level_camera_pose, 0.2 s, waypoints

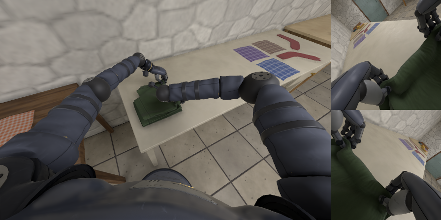R 66 523 433, 8 99 10, 64 -12 76, 0, tips 21 44 122, 17 61 126, 4 56 125, -13 52 122, -27 54 109. L -22 522 600, 12 99 3, -96 13 -24, 0, tips 17 -45 121, 22 -63 127, 4 -55 124, -13 -52 122, -27 -54 109. Base. Head 8 55. Camera 1394, 0 82 57, 100 0 0
R517631358508599510564488576000t500500500i500500500m500500500r500500500l500500500 L495631400512599503404513476000t500500500i500500500m500500500r500500500l500500500 B500500500 E500500

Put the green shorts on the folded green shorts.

R517630359510599511564485576021t492483503i505503499m500508500r500511500l499512500 L496630400515599503404515476021t497518504i499500499m500490501r500490500l500490500 E499500
